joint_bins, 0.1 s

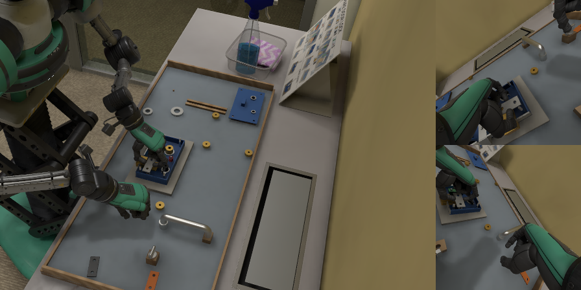R joints 38 81 -46 119 75 -44 1, 453 -266 862, 0 1 -100, 82 58 1, 10, tips 15 29 125, 15 64 126, 6 43 74, -10 41 66, -22 40 59. L joints 33 16 -62 113 1 -88 68, 410 -55 798, -1 -12 -99, -100 0 1, 9, tips 17 -30 106, 18 -64 107, 6 -44 64, -10 -41 58, -22 -41 52. Torso joints 245. Base. Camera 766 -883 1838, -13 68 -72, 96 27 8

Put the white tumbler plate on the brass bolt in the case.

128 128 128 128 128 128 128 27 128 128 128 128 128 128 128 128 128 128 128 128 128 128 128 125 131 131 130 132 135 129 0 128 128 128 128 128 128 128 128 128 128 128 128 128 128 128 128 128 128 128
